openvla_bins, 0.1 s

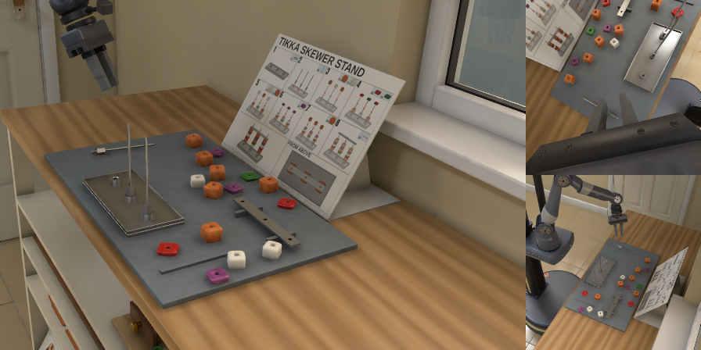R -318 -191 1309, 37 89 27, -26 38 -89, 25. Base. Camera 585, 6 -91 -42

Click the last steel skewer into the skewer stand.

126 121 133 130 115 133 57 128 128 128
